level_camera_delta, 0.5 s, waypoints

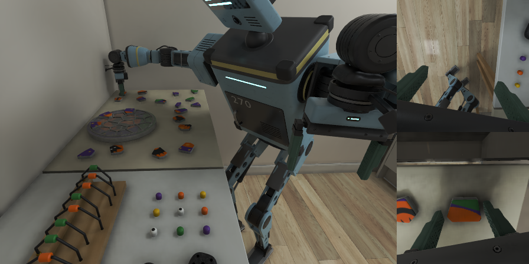R -461 419 1281, 1 100 0, -27 0 96, 66. L 234 238 312, 0 100 0, -98 0 20, 110. Base. Camera 439, 1 48 88, 100 -1 0

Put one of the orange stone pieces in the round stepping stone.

R500502500500500500480 L500500500
